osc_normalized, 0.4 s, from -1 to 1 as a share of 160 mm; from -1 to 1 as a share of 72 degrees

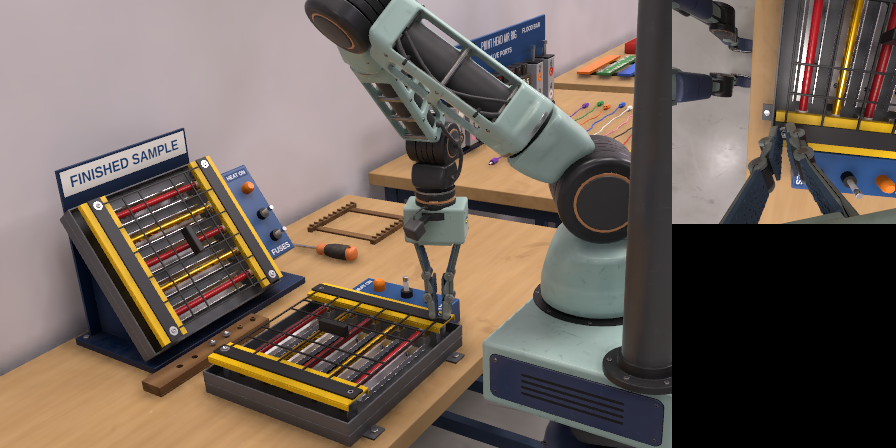R 340 -132 88, 0 0 -100, 92 39 0, 8. Base. Camera -316 909 714, 60 -72 -36, -79 -61 -8

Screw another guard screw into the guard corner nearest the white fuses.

[-0.006, 0.000, 0.034, 0.004, -0.002, 0.047, 0.74, 0.000, 0.000, 0.000]
